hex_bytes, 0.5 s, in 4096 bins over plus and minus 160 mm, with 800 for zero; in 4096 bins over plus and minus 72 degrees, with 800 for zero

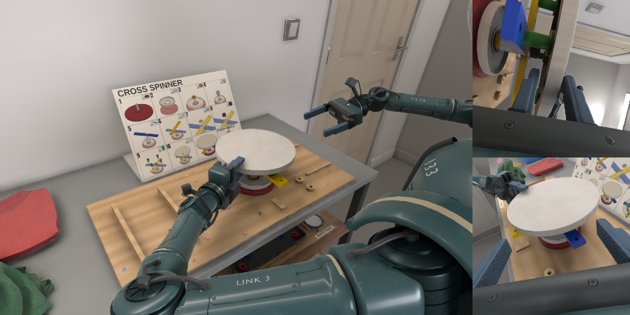R 260 392 811, -91 30 -28, -29 0 96, 110. L 23 455 660, 48 -1 88, -1 -100 0, 31. Base. Camera 588, 2 54 84, 100 -3 0

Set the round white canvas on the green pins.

8008008008008008000108007FA741800800800B15800800800
